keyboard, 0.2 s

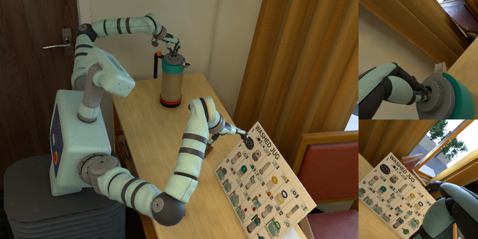R 209 892 887, 0 100 0, 95 0 31, 81, tips 12 -32 89, 18 110 90, 3 110 91. L 43 994 1578, 9 99 13, -94 12 -30, 0, tips 12 -37 105, 19 -40 105, 6 -48 106. Base. Camera 1290, 5 67 74, 100 -7 0

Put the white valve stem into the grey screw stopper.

L> d1 f3
